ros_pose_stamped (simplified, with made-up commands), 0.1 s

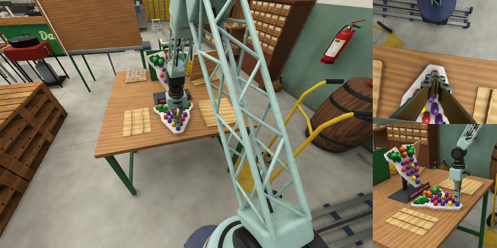R 764 83 898, 0 0 -100, 0 100 0, 0. Camera 59 191 1591, 69 -17 -70, -23 -97 0
pose: {position: {x: 0.7637, y: 0.0835, z: 0.8978}, orientation: {x: 0.000, y: -1.000, z: 0.000, w: 0.001}}
gripper: {position: 0.0000}

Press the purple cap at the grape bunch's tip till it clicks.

pose: {position: {x: 0.7637, y: 0.0835, z: 0.8917}, orientation: {x: 0.000, y: -1.000, z: 0.000, w: 0.001}}
